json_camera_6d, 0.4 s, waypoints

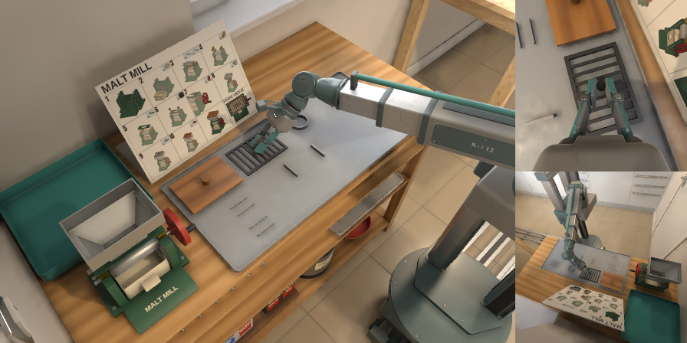R 2 -76 1240, -59 69 42, -44 -71 55, 14. Base. Camera 970, -1 -61 -79
{"arm": {"position": [0.002, -0.076, 1.240], "rotation": [-0.673, -0.137, -0.727, -0.445, -0.710, 0.546], "gripper": 0.014}, "base": [0.000, 0.000, 0.000]}

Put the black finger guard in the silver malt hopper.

{"arm": {"position": [-0.052, -0.098, 1.102], "rotation": [-0.679, -0.134, -0.722, -0.444, -0.708, 0.549], "gripper": 0.000}, "base": [0.000, 0.000, 0.000]}
